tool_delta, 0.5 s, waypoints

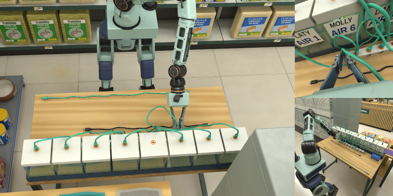R 230 1405 782, 7 71 -70, -100 0 -10, 12. Camera 2280, 5 82 56, 100 -6 0

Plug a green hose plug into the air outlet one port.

R475500518499494500488
